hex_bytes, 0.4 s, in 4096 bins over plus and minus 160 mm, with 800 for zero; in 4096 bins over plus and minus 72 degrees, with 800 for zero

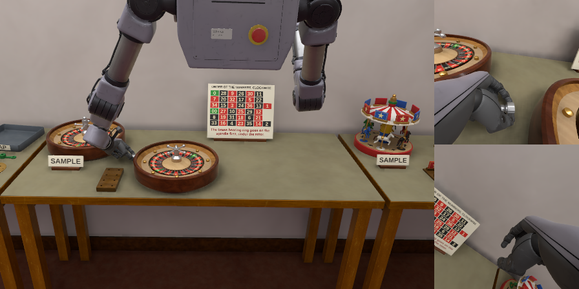R 368 325 1548, 13 98 15, 1 -16 99, 10, tips 15 29 124, 22 64 126, 5 44 74, -11 40 66, -27 38 59. L -340 748 1431, 65 75 12, 30 -11 -95, 9, tips 13 -28 124, 22 -62 125, 5 -43 71, -11 -40 63, -27 -38 56. Base. Camera 764, 1 43 90, 100 -3 0

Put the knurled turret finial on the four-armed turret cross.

800800800800800800E5C80080080080080080080080080080080080080080080082F8057C4800800800FFF8157F57FC8008008008007FF7D67FF8007DD7FF7F97DE800800800
